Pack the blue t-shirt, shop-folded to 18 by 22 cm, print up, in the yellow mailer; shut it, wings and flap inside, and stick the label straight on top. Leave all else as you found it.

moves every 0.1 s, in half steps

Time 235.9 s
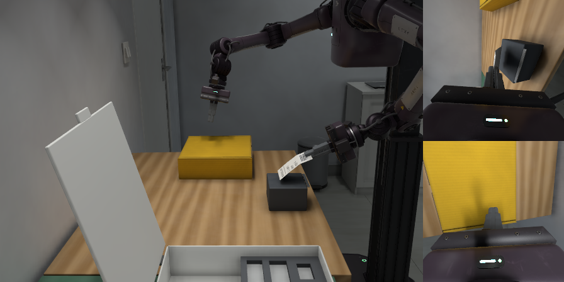C517 R497598638478595476402479507000e569522701 L567600535408540506540592498000e634519482

L490464518499500504500
L483466528501500504500
L477468541501502504500
L473470554500502506500
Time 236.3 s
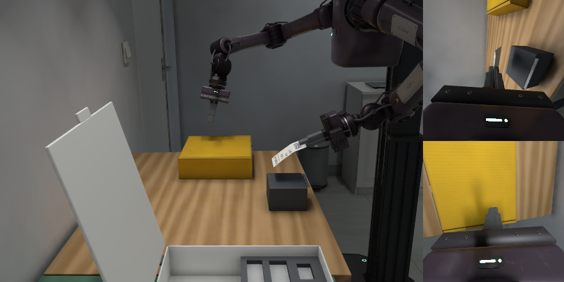C517 R497598638478595476402479507000e569522701 L563592541407537506537593498000e634520482

L473472561
L471480562501500504500
L471486560
L472492558
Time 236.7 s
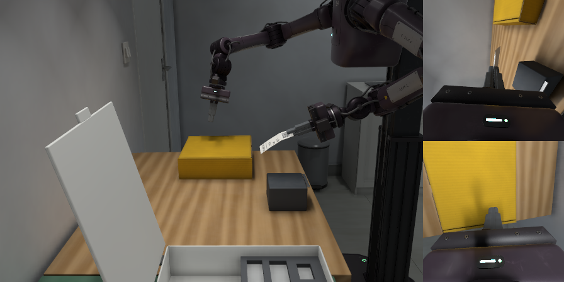C517 R497598638478595476402479507000e569522701 L556588555406534506534594498000e641530488

L472498556
L471500554
L471498554
L473498554
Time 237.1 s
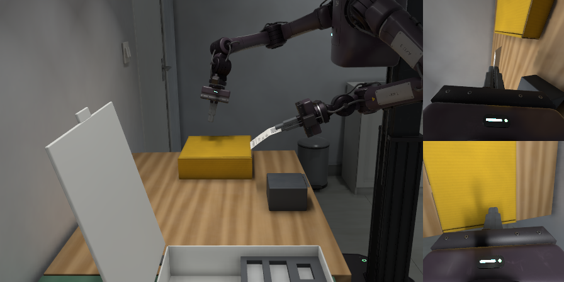C517 R497598638478595476402479507000e569522701 L549588567406534506534594498000e644543498

L472498556e508552557
L472498556e505550560
L470500556e495550559
L470500556e489548557
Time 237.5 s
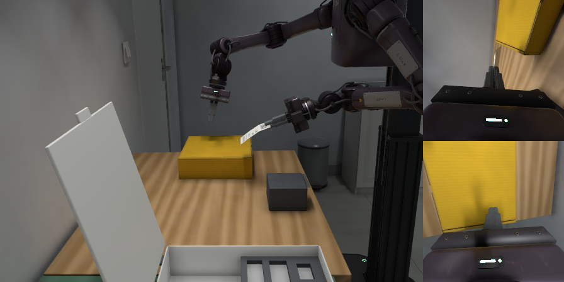C517 R497598638478595476402479507000e569522701 L542588579406534506534594498000e644555512

L471498554
L469498553
L469498553
L469500553
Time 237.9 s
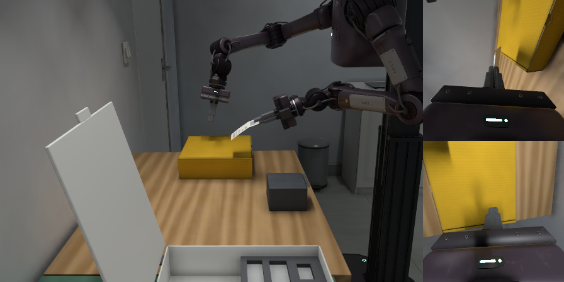C517 R497598638478595476402479507000e569522701 L535588592406534506534594498000e641564525

L467500553
L468498551
L468498549
L467500546
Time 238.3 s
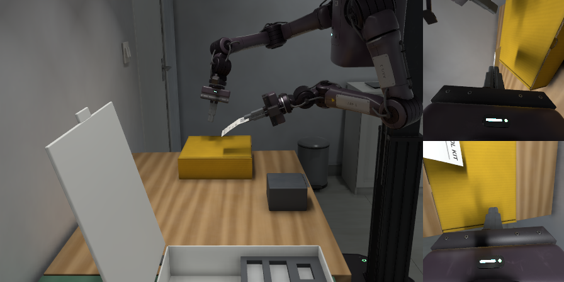C517 R497598639478595476402479507000e569522701 L527588603406534506534594498000e635569538

L466502542499502496500
L469504539
L470506537499502496500
L471508533
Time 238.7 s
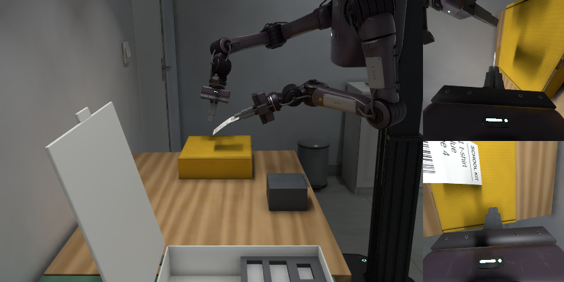C517 R497598639478595476402479507000e569522701 L519589613407537507537593497000e629572549

L474506530501500496500
L480506523501500496500
L484506518501500496500
L488504513
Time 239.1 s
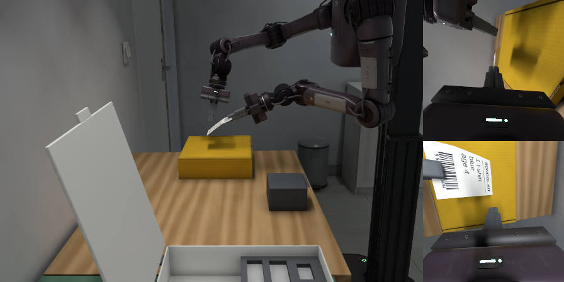C517 R497598639478595476402479507000e569522701 L514591619408540507539592497000e624572556

L491502508499502498500
L497498503
L500498500500500500500
hold
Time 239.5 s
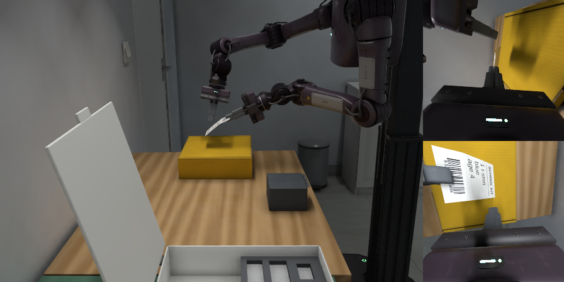C517 R497598639478595476402479507000e569522701 L512591620409541507540591496000e623572557

hold
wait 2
L503498497
L504498495
hold
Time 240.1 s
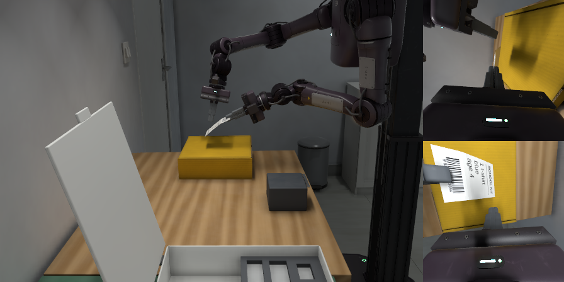C517 R497598639478595476402479507000e569522701 L512591620409541507540591496000e623572557

hold
hold
L499502498
L498504499
L496506499
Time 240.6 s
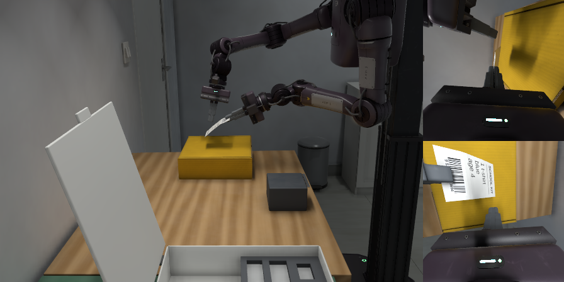C517 R497598639478595476402479507000e569522701 L512592620409541507540591497000e622572557

L494510498
L494512498
L494514498
L494516498
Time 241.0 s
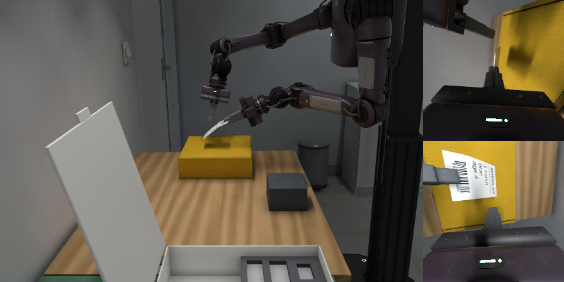C517 R497598639478595476402479507000e569522701 L510595620409541507540591497000e621572557

L494516498
L496518499
L498518499
L498518499
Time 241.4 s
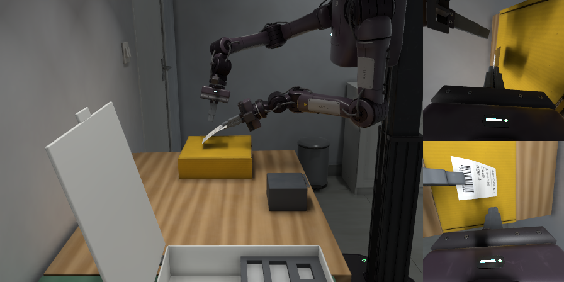C517 R497598639478595476402479507000e569522701 L509599620409541507540591497000e621572557

L498518499
R502498494501500498500 L501516498
R502500492501500496500 L502516499
R504500487502500494500 L507516496
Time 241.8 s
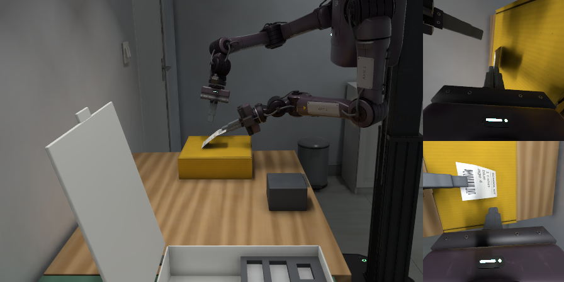C517 R497599638480595476402481507000e568522700 L508603620409540507540591497000e620572557

R503500482502500492500 L513514498
R504500480503500490500 L516514496
R505502476504500489500 L516514496
R507504477505502489500 L513516498
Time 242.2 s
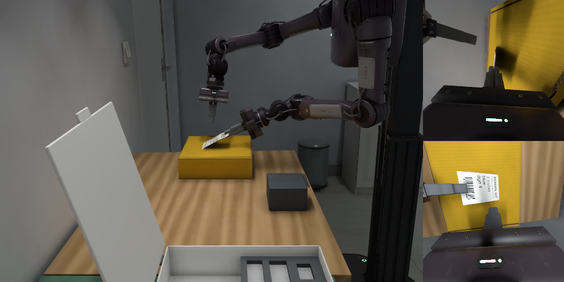C517 R497599634487597478401488507000e564521693 L511607620409540507540591497000e622572556

R506504479505502489500 L509518499
R506504479504500489500 L506518500
R507506477504500489500 L506516500
R507508477505500491500 L504512499
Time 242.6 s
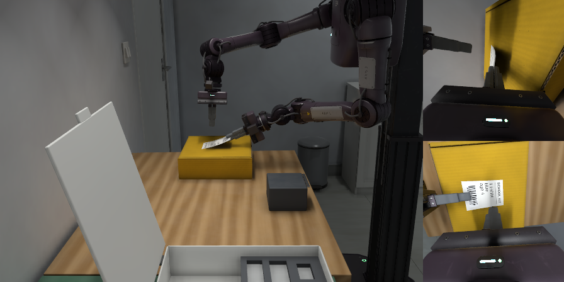C517 R498601629495598481400497508000e560520684 L512611620409541507540591497000e622572556

R508508480504500493500 L505510497
R508512480 L502506499
R508518480 L502506499
R508522481
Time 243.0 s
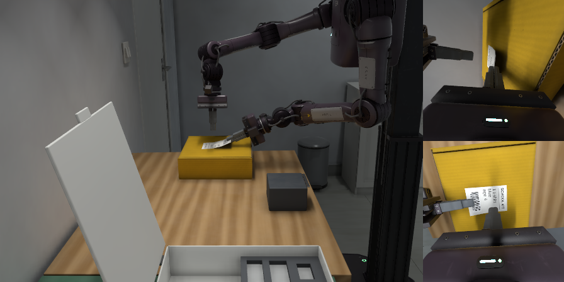C517 R500604625499599483400500508000e559521678 L513613619409540507540591497000e622572556

R508524481
R507524483
R508522488
R505516489
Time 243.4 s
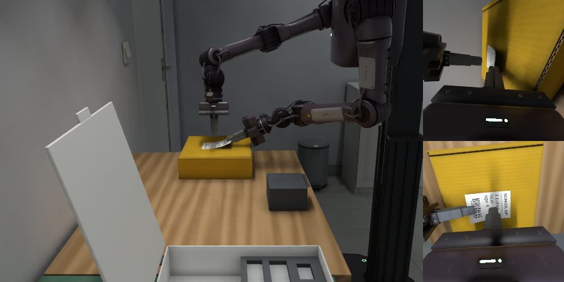C517 R501610621499599483400500508000e559523675 L513613619409541507540591497000e622572556

R504510493
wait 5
R502498499
hold
hold
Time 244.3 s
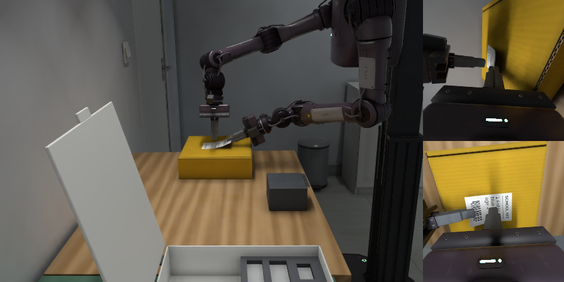C517 R501611620498599483400500508000e559524674 L513613619409541507540591497000e622572556

R502502499
R502504499
R504508499
R502512499
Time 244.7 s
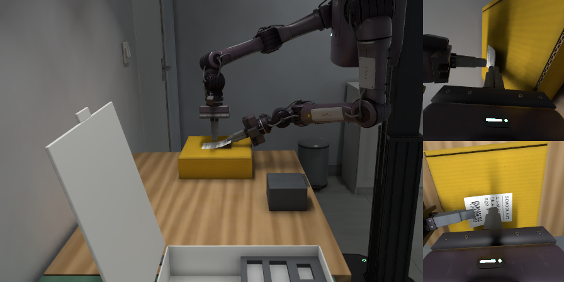C517 R501612620498599483400500508000e560524673 L513613619409541507540591497000e622572556

R502512499
R502512501
R502512501
R502510501
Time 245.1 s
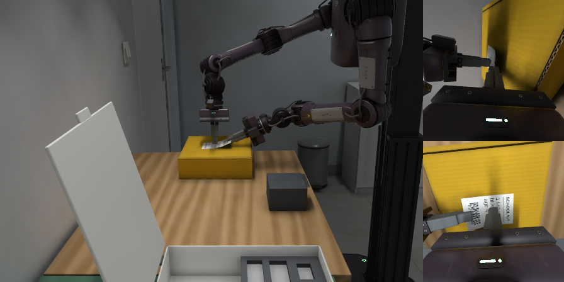C517 R501616620499599483400500508000e560526672 L513613619409541507540591497000e622572556

R502506501
R502506501
hold
hold
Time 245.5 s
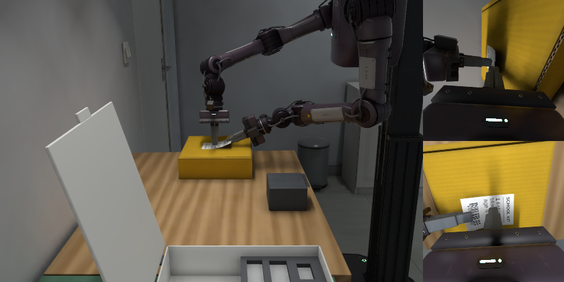C517 R501616620499599483400500508000e560526671 L513613619409541507541591496000e622572556

hold
hold
R502502501
R502502501500502500500
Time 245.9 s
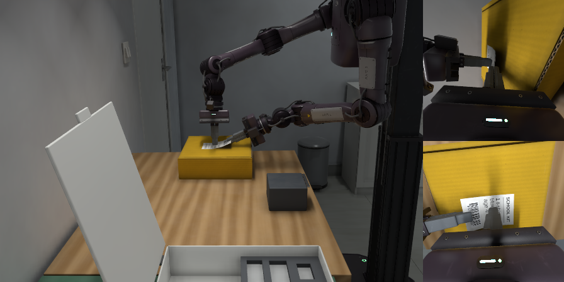C517 R501616620499599483400500507000e560526671 L513613619409541507541591496000e622572557

hold
hold
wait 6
L502496501502500501513
L502494501
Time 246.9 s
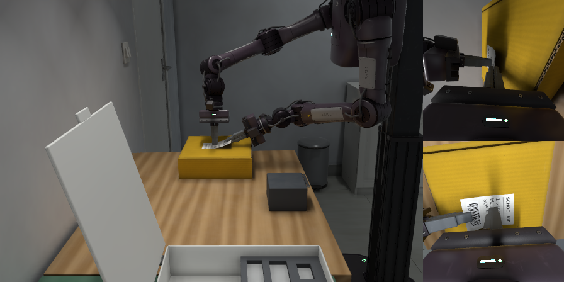C517 R501616620499599483400500508000e560526671 L513613619409541507541591497000e622572556

L502494501499500502500
hold
hold
L505500497
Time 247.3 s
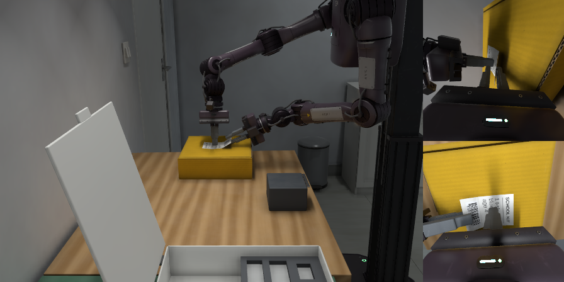C517 R501617620499599483400500508000e560526671 L512612620409540507540592497013e622572557

L511500497
R504500499 L518498497
R504502499 L526496497
L534494498500500500503
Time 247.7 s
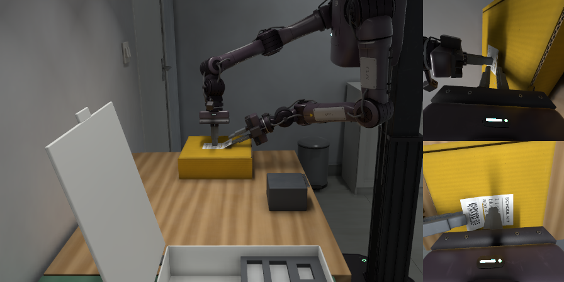C517 R501617620499599483400500508000e560526671 L516612619409540507540592497013e624572555

L540492493
R502502499 L543486490500500500507
L543480488
R502504499 L543476484500500500505
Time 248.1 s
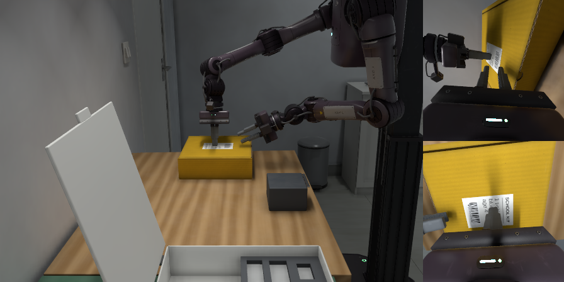C517 R501617620499599483400500508000e560526671 L525609617409541507541591497020e631571552

L540474479
R502502499 L539472476500500500505
L538472478500502500500
L539474476499504502505
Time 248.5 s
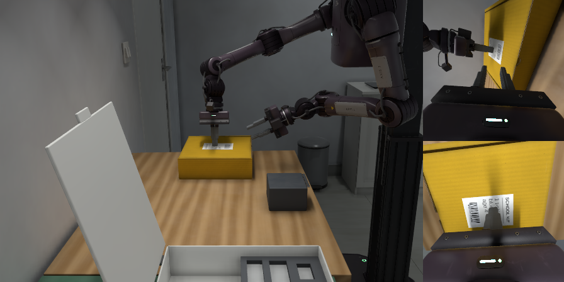C517 R501618620499599483400500508000e560526670 L534603613409541508541591496030e637569545

L537474476501506502500
L535474475502506501506
R502502499 L533474473500506500500
L532474470500506500504
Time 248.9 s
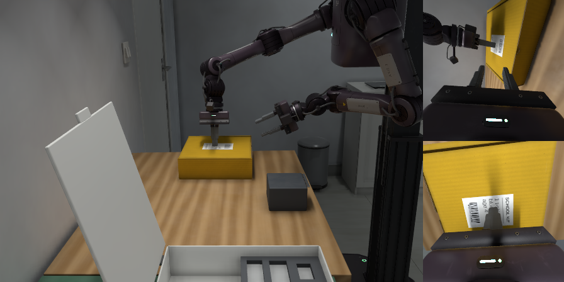C517 R501618620499599483400500508000e560526670 L542598607409541513540591495041e642566534

L530474471500504500500
L527476473499504502504
L522480475499504502500
L519484479500504500500
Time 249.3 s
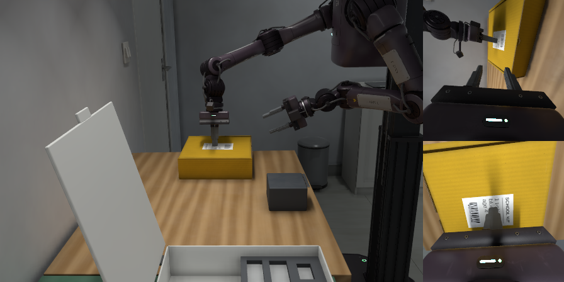C517 R501618620499599483400500508000e560526670 L547592601410540516540592493049e645561525

L513486485
L510490488500502500500
hold
hold
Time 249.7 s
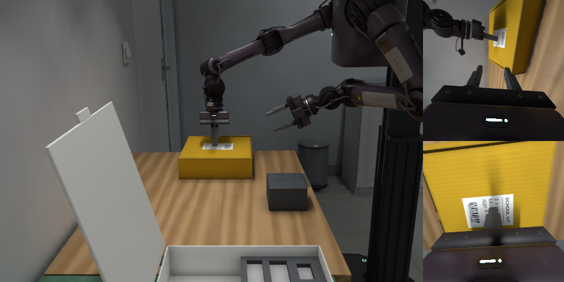C517 R501618620499599483400500508000e560526670 L549590598410541517540591492049e646559520

hold
hold
hold
L501500502
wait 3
R502500499500500500513
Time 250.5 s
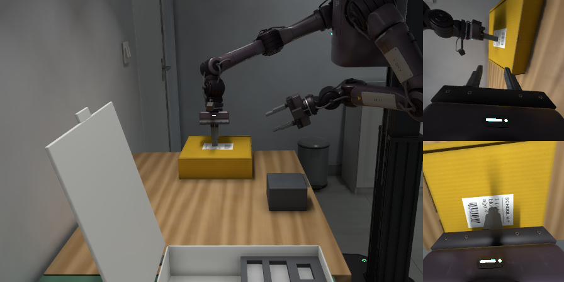C517 R501618620499599483400500508000e560526670 L549591599410540517540591492049e646559521

R504500499
R504500499500500500522
R506502500
R506502500498500499532
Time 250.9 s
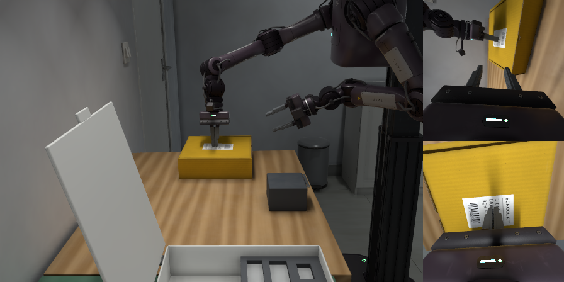C517 R501618620499599484400500508009e560526670 L549591598410540517540591492049e646559521

R504500501
R504502501500500500518
hold
R504504501500500500509
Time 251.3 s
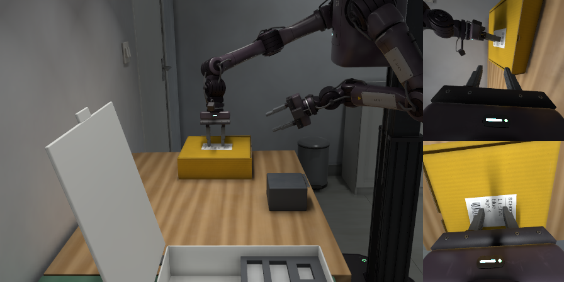C517 R502618620499599483400500508041e560527671 L549591598410540517540591492049e646559521

R506502500
R506502502500500500510
R506502500
R504504501500500500509 L502498501
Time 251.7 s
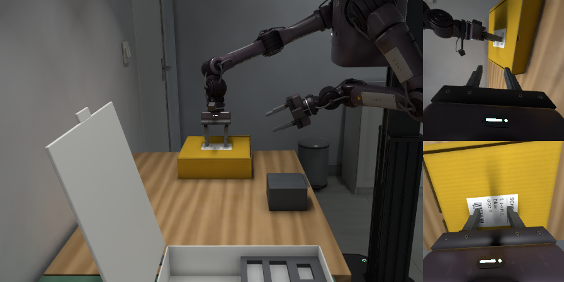C517 R502618620498599484400500508060e560527672 L549591598410540517540591492049e646559521

R506504502
R506502502500500500510
R506502502
R504502501499500498509
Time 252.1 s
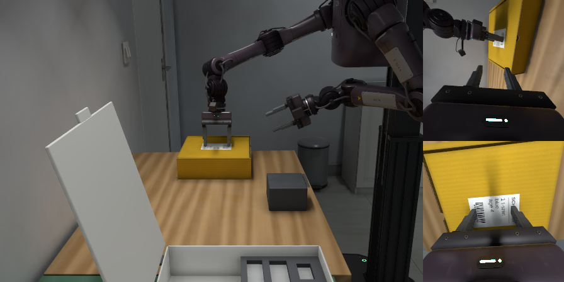C517 R503618620498599484400499508078e561527673 L549591598410540517540591492049e646559521

R506504502
R506504502501500498510
hold
R504502501
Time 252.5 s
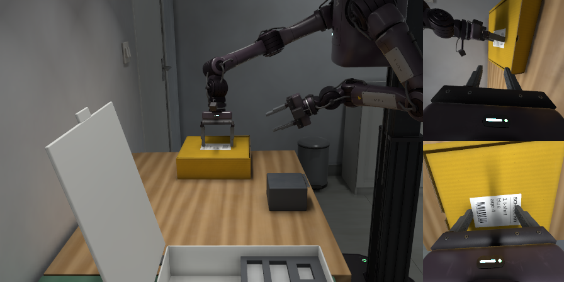C517 R503618620498599484400499508096e561527673 L549590598410540517540591492049e646559521

hold
hold
hold
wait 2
R504500501498500499496
